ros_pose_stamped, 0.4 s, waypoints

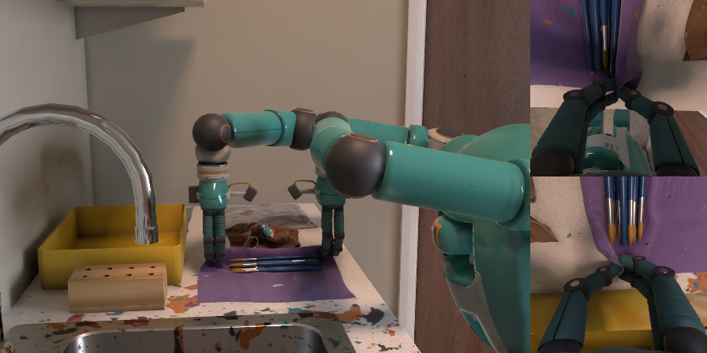R 604 -61 33, 0 0 -100, 2 100 0, 0, tips 0 -6 144, 12 8 146, -12 6 145. L 378 -65 33, 0 0 -100, -4 -100 0, 0, tips 0 5 143, 12 -7 145, -12 -7 145. Base. Camera 637 1159 412, -11 -98 -18, -99 11 -1
right_pose: {position: {x: 0.6042, y: -0.0608, z: 0.0335}, orientation: {x: -0.011, y: -1.000, z: -0.002, w: 0.001}}
right_gripper: {position: 0.0000}
right_thumb: {thumb_x: 0.0000, thumb_y: -0.0058, thumb_z: 0.1438}
right_index: {index_x: 0.0115, index_y: 0.0078, index_z: 0.1456}
right_middle: {middle_x: -0.0115, middle_y: 0.0059, middle_z: 0.1451}
left_pose: {position: {x: 0.3775, y: -0.0649, z: 0.0334}, orientation: {x: 1.000, y: -0.020, z: 0.002, w: 0.002}}
left_gripper: {position: 0.0000}
left_thumb: {thumb_x: 0.0000, thumb_y: 0.0054, thumb_z: 0.1433}
left_index: {index_x: 0.0115, index_y: -0.0068, index_z: 0.1455}
left_middle: {middle_x: -0.0115, middle_y: -0.0074, middle_z: 0.1450}
base: {forward: 0.0000, left: 0.0000, turn_left: 0.000}

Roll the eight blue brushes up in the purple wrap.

right_pose: {position: {x: 0.6047, y: -0.0574, z: 0.0373}, orientation: {x: -0.015, y: -1.000, z: 0.008, w: -0.005}}
right_thumb: {thumb_x: 0.0000, thumb_y: 0.0031, thumb_z: 0.1397}
right_index: {index_x: 0.0115, index_y: 0.0006, index_z: 0.1428}
right_middle: {middle_x: -0.0115, middle_y: 0.0005, middle_z: 0.1421}
left_pose: {position: {x: 0.3774, y: -0.0614, z: 0.0371}, orientation: {x: 1.000, y: -0.020, z: 0.003, w: 0.011}}
left_thumb: {thumb_x: 0.0000, thumb_y: -0.0014, thumb_z: 0.1401}
left_index: {index_x: 0.0115, index_y: 0.0000, index_z: 0.1424}
left_middle: {middle_x: -0.0115, middle_y: -0.0005, middle_z: 0.1420}
base: {forward: -0.0001, left: 0.0002, turn_left: 0.000}
